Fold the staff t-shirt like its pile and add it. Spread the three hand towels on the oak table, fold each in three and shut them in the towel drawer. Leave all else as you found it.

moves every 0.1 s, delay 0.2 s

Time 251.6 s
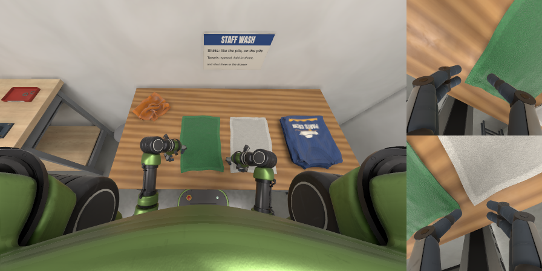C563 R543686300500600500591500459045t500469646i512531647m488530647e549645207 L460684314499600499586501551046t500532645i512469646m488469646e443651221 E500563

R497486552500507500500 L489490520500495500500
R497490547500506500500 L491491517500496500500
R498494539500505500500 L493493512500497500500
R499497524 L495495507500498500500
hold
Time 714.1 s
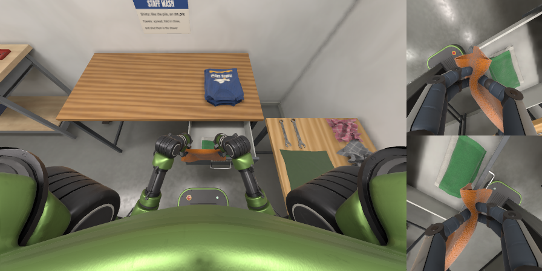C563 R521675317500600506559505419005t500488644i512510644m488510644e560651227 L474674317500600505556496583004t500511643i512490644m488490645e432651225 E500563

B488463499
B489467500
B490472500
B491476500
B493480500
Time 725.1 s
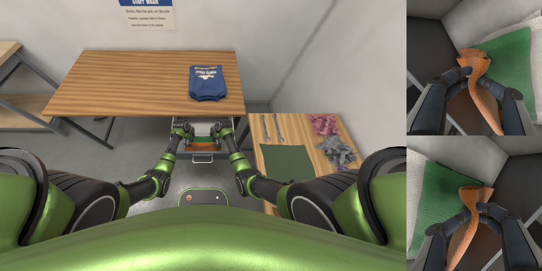C563 R519727350501595468551472419005t500488643i512510645m488510645e548650271 L474727349501595468548528583004t500511643i512489645m488490645e449651269 E500563

R501507520506503499500 L500507520506497501500
R501507520506503499500 L500507520506497501500
R500507520506502499500 L500507520506498500500
R500508520506502500500 L500507520506498500500
R500507519506502500500 L500507518505498500500
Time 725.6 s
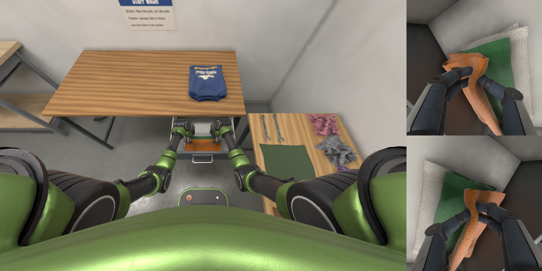C563 R520730357501596474549477416005t500488643i512510645m488510645e547649276 L474730356501597474545523586004t500511643i512489645m488490645e449649273 E500563

R501506515505502500500 L500506515505498501500
R501503510504501500500 L500504511
R501501505
hold
R500500500
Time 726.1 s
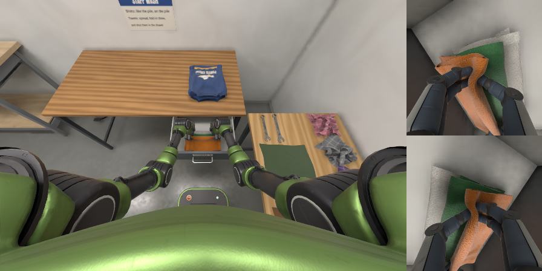C563 R520733365500598481546483413005t500488643i512510645m488510645e546647280 L474733364500598481542517589004t500511643i512489645m488490645e450648278 E500563

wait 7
Rt500518492i500488495m500487495 Lt500483492i500513494m500513494
Rt500515494i500490496m500490496 Lt500487494i500510496m500510496
Rt500513495i500492497m500491497 Lt500488495i500509496m500509496
R500499500t500508497i500496499m500495498 L500499500t500493497i500505498m500505498
R500499501t500498500i500504501m500504500 L500499501t500503501i500497501m500496501
R499499502t500493501i500508501m500508501 L501499502t500508502i500493501m500492501
R499499502t500491501i500509501m500509501 L501499502t500510502i500490501m500490501
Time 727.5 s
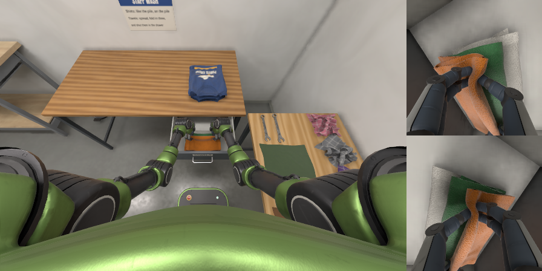C563 R520733366500598482546484413007t500487644i512511645m488511646e546647281 L474734365500598482542516589006t500512643i512489645m488489645e450647279 E500563

R498499502t500491501i500509501m500508501 L502499502t500510502i500490501m500492501
R498499503t500493500m500506500 L502500502t500507501m500494501
R498499503t500496500i500504500m500504500 L502500502t500504500m500496500
R498499504 L502499503
R499498506 L501497505
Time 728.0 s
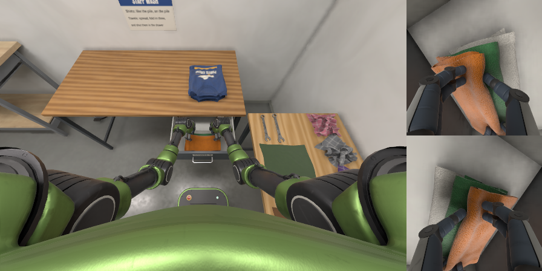C563 R519734367500598482546484413030t500476645i512522647m488522646e546646282 L474734366500598482542516589030t500525646i512477647m488478647e451647280 E500563

R499495508 L501496507
R500492509501500500500 L500495508501500500500
R500488508502500500500i500501500m500501500 L500492508
R500483506504500500500 L500488507503500500500
R500477504505500500500 L500483505504500500500i500499500m500499500
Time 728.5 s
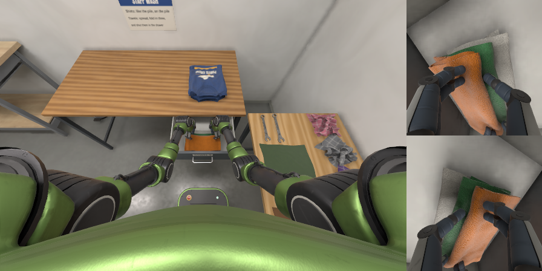C563 R519732370500598483546485413032t500475645i512524647m488524647e545645285 L475733369500598483542516589032t500526646i512476647m488476647e451646283 E500563

R500472501507498500500 L500479503505500500500
R500469497507497500500t500501500i500499500m500499500 L499475501505501500500t500501500
R500466490508494500500t500504499i500496499m500496499 L499472499505501500500i500499500
R500465484509493500500t500501500i500499500m500499500 L497471497504502500500
R499467478510491500500t500506499i500495499m500495499 L495471494504503499500
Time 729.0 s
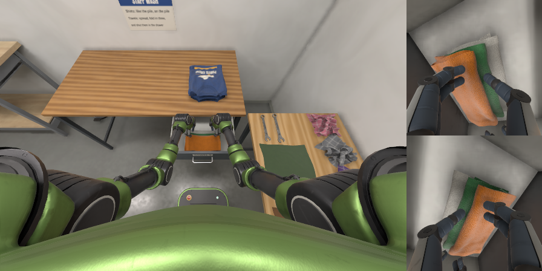C563 R519722372500600491548492413032t500475645i512524647m488524647e546647280 L474725371500599488543511590034t500526646i512475647m488475647e451647280 E500563

R499472474509490500500t500499500i500501500m500501500 L492470491504503499500i500499500m500499500
R498478473508489500500t500506498i500495499m500495499 L490471488503503500500
R497484472507489500500t500501501i500498501m500498501 L488471487503503500500
R496488472507489499500t500505499i500496499m500496499 L488473487503503500500
R494490471507488499500t500498502i500501501m500501501 L487475486503503500500t500501500i500499500m500499500
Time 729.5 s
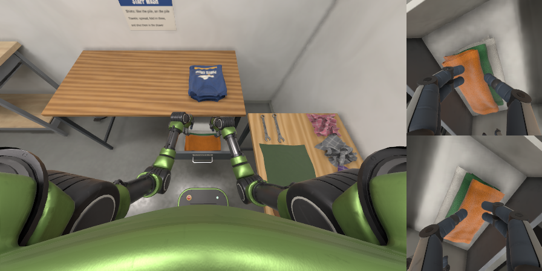C563 R518710363501600504559503420023t500480644i512520646m488520646e550652264 L472713369500600494546505589035t500526646i512474647m488474647e449650272 E500563

R493491470507488499500t500501500i500498500m500498500 L487476485502503500500
R492492469507488499500t500507497i500494498m500494498 L486476484501503500500t500501500m500499500
R491494469507488499500t500502500i500497500m500497500 L484477483501503500500t500501500
R491496469506488498500t500504499i500497499m500497499 L484478482t500501500i500499500m500499500
R491498468506488498500t500496502i500502501m500502501 L483480481501502500500
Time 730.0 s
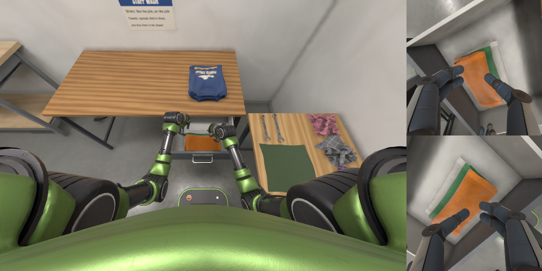C563 R516706351500599515572510431014t500485643i512516645m488515645e553654250 L466703363500600498550502587037t500527646i512473647m488474647e446652264 E500563

R490499467506488498500t500500501i500500501m500500501 L483480480501502500500t500501500m500499500
R489500466507488498500t500506498i500495499m500495499 L483482479501503500500
R488501465507488497500t500503501i500497501m500497501 L483482478501503500500
R487503464507488497500t500500501i500499500m500499500 L484483478501503500500
R486505464506488497500t500505499i500496499m500495499 L484484478502503500500
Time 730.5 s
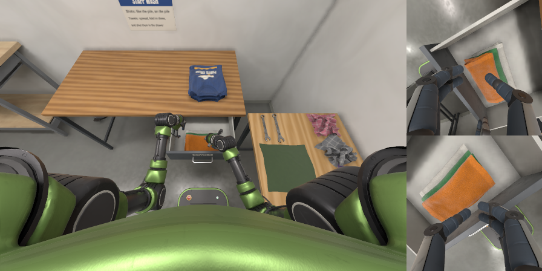C563 R512706338500597524583513446009t500487644i512513646m488513646e558653237 L459695355501600499553500585039t500529646i512473647m488473647e445653256 E500563

R486506465506488497500t500502500i500497500m500497500 L485485477502504500500
R486507467507489497500t500505498i500496499m500496499 L485486476502504501500
R486509470507489497500t500498501i500502501m500501501 L486486476501504501500
R485513474506490497500t500502501i500497501m500497501 L487487476501503501500
R485519478505490497500 L488488477501503500500
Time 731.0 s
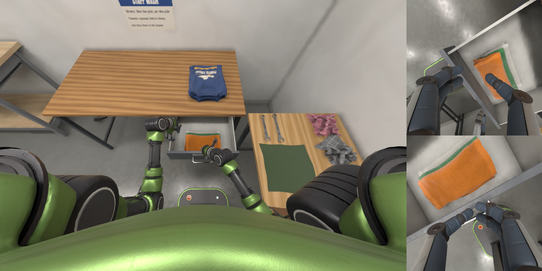C563 R506708325500594533592513462002t500490644i512510646m488509646e566651227 L453688346500600502557498582039t500529646i512473647m488472647e444654248 E500563

R486524482504491497500t500503501i500496500m500496500 L489489478502503500500
R489525488504493497500t500504500i500495500m500496500 L490491479501503500500
R492524493503495498500t500506497i500494498m500494498 L491492481501503500500
R495521498503496499500t500514493i500488495m500488495 L492494483
R496518502t500521488i500483491m500482491 L494495486501502500500
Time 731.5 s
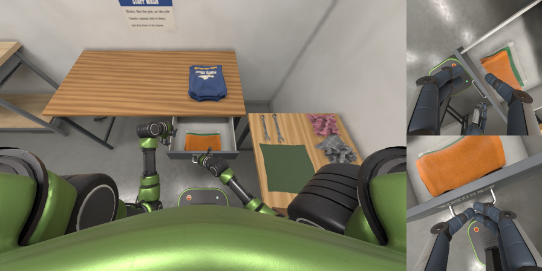C563 R500716317500592540596511475000t500493645i512506647m488505647e572650226 L448684337500600504561497579039t500529646i512473647m488472647e444654239 E500563

R498515504t500517490i500486493m500485493 L495496488
R499511505501499500500t500510495i500492496m500491496 L496496491
R500507503t500503499i500497499m500497499
Rt500497501i500502500m500501500 L499499496
Ri500501500
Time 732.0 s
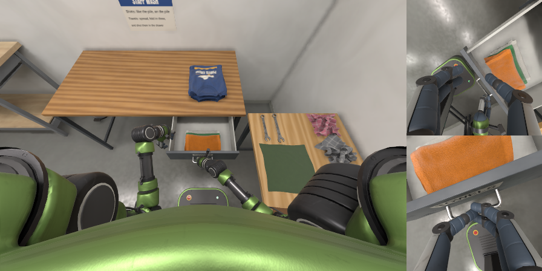C563 R499723318499591542597511478000t500498643i512502645m488502646e570651228 L446682332500600505562496578039t500529646i512473647m488472647e445653234 E500563

hold
hold
R500499502
R500499504
R500500507 L500499500
R500500509
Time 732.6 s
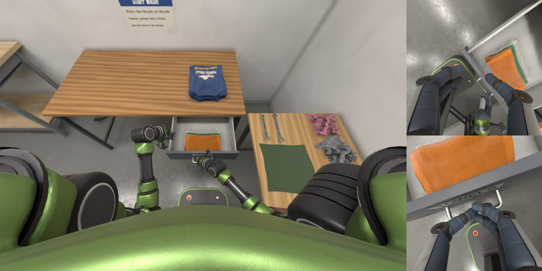C563 R499724319499591542597511479000t500495644i512504646m488503646e570651228 L446682332500600505562496578039t500529646i512473647m488472647e445653234 E500563

R500500511
R500500513i500499500
R500499515501500500500
R499498519t500501500
R499498524503500500500
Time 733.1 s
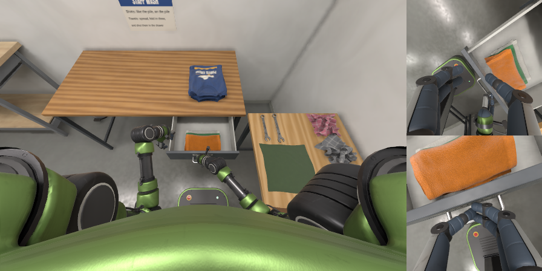C563 R499724323499591541597511478000t500495644i512504645m488503646e568651230 L446682332500600505562496578039t500529646i512473647m488472647e445653234 E500563

R499499527503500500500
R500499529503500500500
R500499530504500500500
R499498531
R499498532504500500500
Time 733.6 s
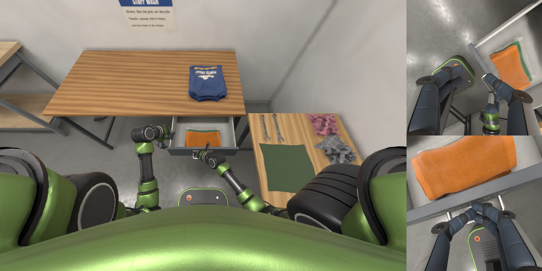C563 R499724331499590544597511479000t500496644i512504646m488504646e563653234 L446682332500600505562496578039t500529646i512473647m488472647e445653234 E500563

R499498533
R500498534504500500500i500498500
R500498534504500500500
R500498534504500500500
R499498534504500500500
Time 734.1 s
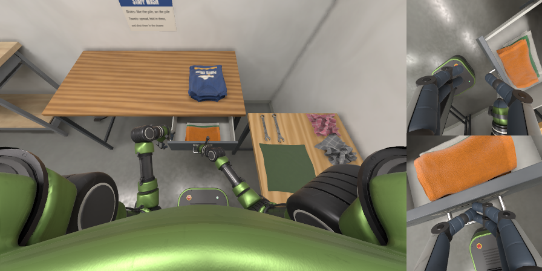C563 R499724342499588547597512479000t500496644i512505646m488504646e558654240 L446682332500600505562496578039t500529646i512473647m488472647e445653234 E500563

R499498534504500500500
R499498535504500500500
R499498534504500500500m500499500
R499498534
R500498534504500500500t500501500m500498499
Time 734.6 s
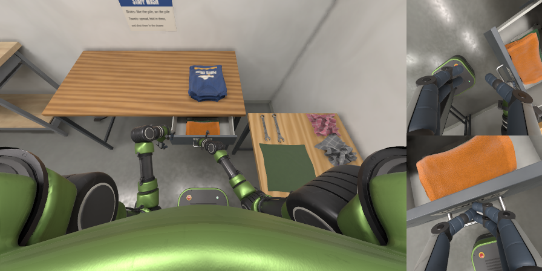C563 R498724355499586550597513479000t500496644i512505646m488504646e554654248 L446682332500600505562496578039t500529646i512473647m488472647e445653234 E500563

R500497534504499500500m500498499
R500497534504499500500
R499497534504500500500
R499497535504500500500
R499497534504500500500
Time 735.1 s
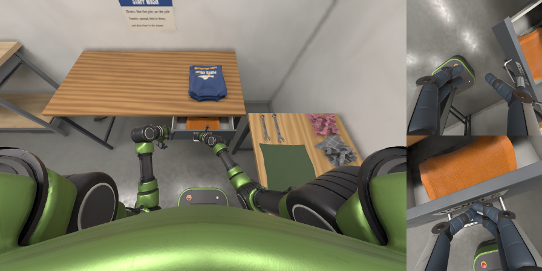C563 R498724366499585553597514480000t500496644i512505646m488504646e550653257 L446682332500600505562496578039t500529646i512473647m488472647e445653234 E500563

R499497534504500500500m500499500
R500497533504500500500
R500497532504500500500
R500497530504500500500
R499496529
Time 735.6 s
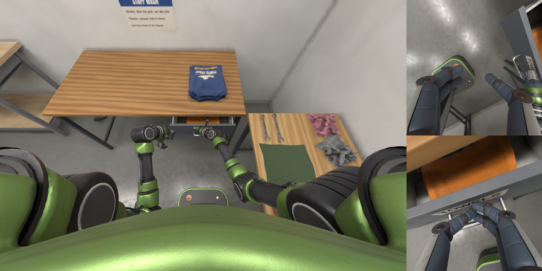C563 R498725378499583556597515480000t500496644i512506646m488504646e546651267 L446682332500600505562496578039t500529646i512473647m488472647e445653234 E500563

R499496526503500500500
R500496525503500500500m500498499
R500496523
R500496521503499500500
R500496519503499500500
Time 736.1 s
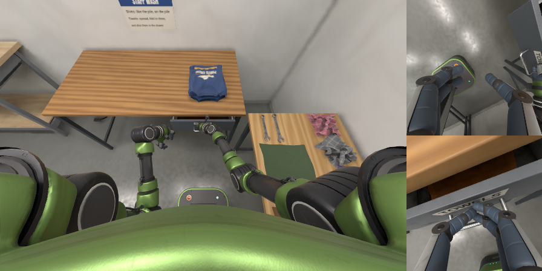C563 R498725387499581559597515481000t500496644i512506647m488504646e543649276 L446682332500600505562496578039t500529646i512473647m488472647e445653234 E500563

R499496517
R499496515503500500500
R499496513
R500496511
hold
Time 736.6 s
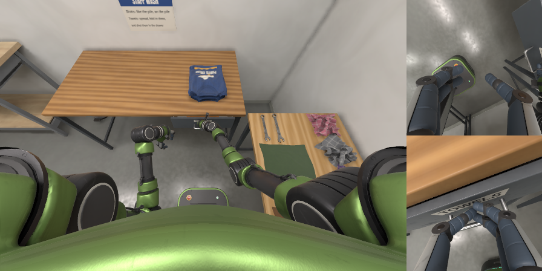C563 R498725393499580561597516481000t500496644i512507647m488504646e542646282 L446682332500600505562496578039t500529646i512473647m488472647e445653234 E500563

hold
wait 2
R500496504
R500496505
R500496507
R500496508
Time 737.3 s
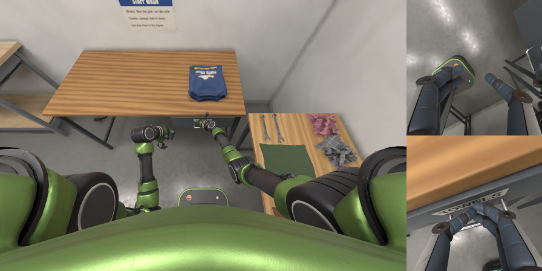C563 R498725394499579561597516481000t500496644i512507647m488504646e541646284 L446682332500600505562496578039t500529646i512473647m488472647e445653234 E500563

R500496509
R500496509
R500496509
R500497508
R500497507502500500500
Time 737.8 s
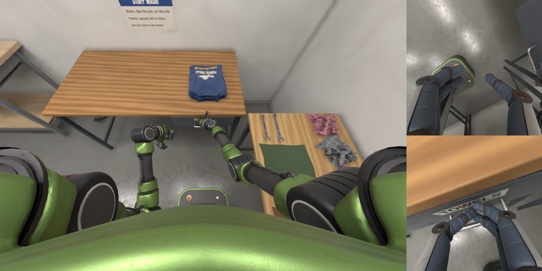C563 R498725396499579561597516481000t500496644i512506647m488504646e541644286 L446682332500600505562496578039t500529646i512473647m488472647e445653234 E500563

R500496508
Rm500499499
R499496507
hold
hold
R500496503
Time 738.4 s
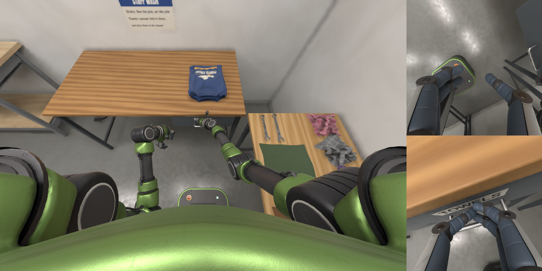C563 R498725397499579561597516481000t500496644i512506646m488504646e540644288 L446682332500600505562496578039t500529646i512473647m488472647e445653234 E500563

R500496498
R500496492500499500500
R500496485499499500500
R500498477
R501498473498500500500m500499500
R503497470496501501500t500498500i500500499m500501500
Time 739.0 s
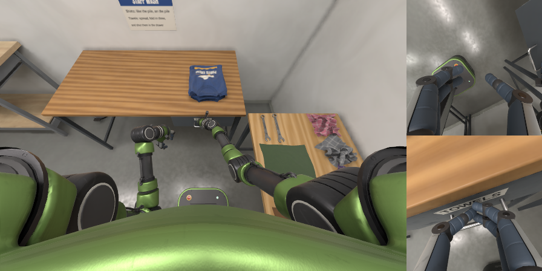C563 R498724395499579561597516482000t500496644i512505646m488504646e541645283 L446682332500600505562496578039t500529646i512473647m488472647e445653233 E500563

R505494469494502501500t500495501i500503500m500504501
R509489468493503502500t500490501i500509500m500509500
R513484467493504502500t500494501i500505500m500505500
R517480467492504502500t500491500i500509500m500509500
R519478467492504502500t500496500i500504500m500505500
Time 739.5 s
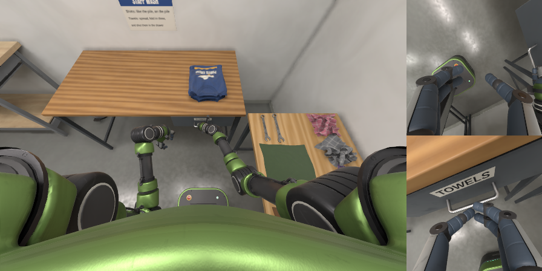C563 R499722383499583556597516479000t500491645i512508646m488508646e545650272 L446682332500600505562496578039t500529646i512473647m488472647e445653233 E500563

R519478468492504502500t500493500i500508500m500508500
R519479468492505502500t500496500i500505500m500505500
R518479469493505502500t500494500i500507500m500506500
R517479470493506502500
R517479470493506502500t500495500i500505500m500506500
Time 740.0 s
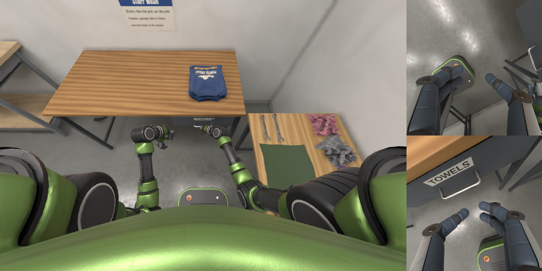C563 R506715371499588548595516473018t500482645i512517646m488517646e550653258 L446682332500600505562496578039t500529646i512473647m488472647e445653234 E500563

R518479470493506501500t500496500i500504500
R518478470493505501500t500495500i500505500m500505500
R519478471493505501500t500496500i500504500m500504500
R519478471493505502500t500495500i500505500m500505500
R519477472493506502500t500496500i500504500m500504500
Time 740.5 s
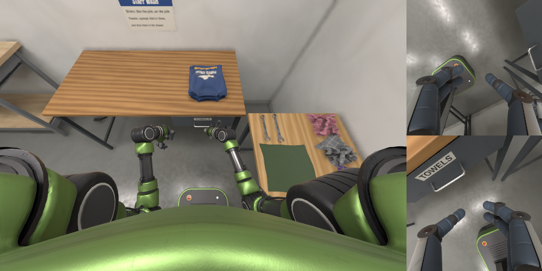C563 R514706357500593538592515463033t500474645i512525646m488525646e554654247 L446682332500600505562496578039t500529646i512473647m488472647e445653234 E500563

R519477472493506502500t500495500i500505500m500505500
R519476473493505501500t500496500i500504500m500504500
R519477474494505501500t500496500i500504500m500504500
R519477475494505501500t500496500i500504500m500504500
R518479478494505501500i500504500m500504500
